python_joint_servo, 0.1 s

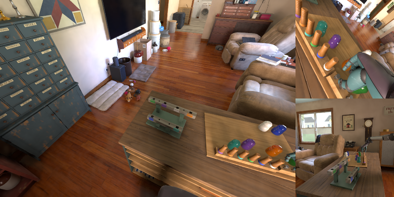R joints 75 84 75 46 -39 70 -75, 530 -441 105, 0 0 -100, 82 58 0, 15, tips 15 25 125, 15 68 126, 6 43 75, -10 41 66, -22 39 60. Torso joints 685. Base. Camera 17 184 796, 66 30 -69, 41 -91 0
arm.servo_j([1.317, 1.474, 1.306, 0.798, -0.687, 1.228, -1.309])
arm.gripper.move(0.015)
arm.move_thumb(0.015, 0.025, 0.125)
arm.move_index(0.015, 0.068, 0.126)
arm.move_middle(0.006, 0.043, 0.075)
arm.move_ring(-0.010, 0.041, 0.066)
arm.move_little(-0.022, 0.039, 0.060)
torso.move(0.685)
base.move(0.000, 0.000, 0.000)

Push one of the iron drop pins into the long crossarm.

arm.servo_j([1.320, 1.511, 1.319, 0.800, -0.719, 1.212, -1.317])
arm.gripper.move(0.012)
arm.move_thumb(0.014, 0.029, 0.124)
arm.move_index(0.015, 0.065, 0.125)
arm.move_little(-0.021, 0.039, 0.059)
torso.move(0.686)
